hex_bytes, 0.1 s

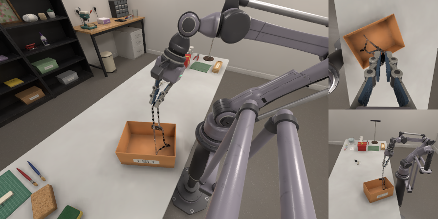R -30 291 341, -37 92 -9, -83 -28 48, 8. Camera 640, 0 70 71, 100 0 0

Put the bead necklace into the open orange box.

7BA7BD9248667DB803ECD
